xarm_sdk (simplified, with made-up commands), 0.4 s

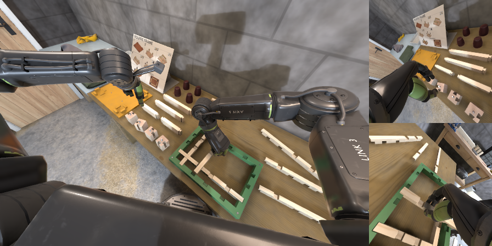R 364 -76 91, 3 6 -100, -50 -86 -7, 13, tips 16 33 125, 22 61 126, 4 61 126, -10 40 67, -21 39 59. L 440 265 254, 0 0 -100, -87 -50 0, 28, tips 15 -25 125, 23 -68 126, 7 -68 126, -10 -40 66, -22 -39 60. Base. Camera 97 16 602, 59 11 -80, 19 -98 0
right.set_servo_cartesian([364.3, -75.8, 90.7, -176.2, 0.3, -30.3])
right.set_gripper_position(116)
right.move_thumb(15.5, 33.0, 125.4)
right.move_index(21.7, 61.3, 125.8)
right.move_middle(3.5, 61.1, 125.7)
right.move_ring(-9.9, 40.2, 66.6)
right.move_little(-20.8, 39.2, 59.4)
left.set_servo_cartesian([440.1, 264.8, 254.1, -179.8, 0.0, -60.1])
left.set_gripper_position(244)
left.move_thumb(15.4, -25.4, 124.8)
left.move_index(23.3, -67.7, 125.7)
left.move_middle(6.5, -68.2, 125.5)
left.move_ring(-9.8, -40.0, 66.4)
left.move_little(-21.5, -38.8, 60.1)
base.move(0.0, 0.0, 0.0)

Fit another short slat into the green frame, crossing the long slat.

right.set_servo_cartesian([369.1, -58.8, 71.6, -175.9, 0.7, -26.4])
right.set_gripper_position(0)
right.move_thumb(15.8, 48.4, 120.7)
right.move_index(21.2, 53.1, 123.2)
right.move_middle(3.9, 54.9, 123.0)
right.move_ring(-10.7, 40.3, 66.1)
right.move_little(-21.3, 38.8, 59.3)
left.set_servo_cartesian([440.1, 264.1, 254.2, -179.8, 0.0, -60.2])
left.set_gripper_position(246)
left.move_thumb(15.5, -25.5, 124.8)
left.move_index(22.9, -67.6, 125.7)
left.move_middle(6.5, -68.4, 125.5)
left.move_ring(-9.9, -40.4, 66.2)
left.move_little(-21.3, -38.9, 59.7)
base.move(-0.1, 0.0, 0.0)
